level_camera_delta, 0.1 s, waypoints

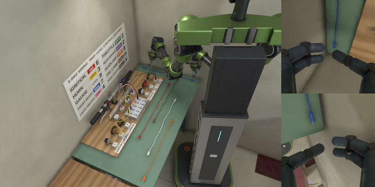R 375 1269 1456, 29 87 40, 40 -49 78, 13, tips 0 -15 129, 12 15 130, -12 15 131. L 14 1263 1616, -6 89 46, -50 37 -78, 13, tips 0 15 130, 12 -14 131, -12 -14 131. Base. Camera 1390, -5 72 70, 100 7 0

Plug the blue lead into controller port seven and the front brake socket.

R485512520490501497500t500500500i500500501m500500500 L462509531497499501501t500500500i500500500m500500500 B500500499
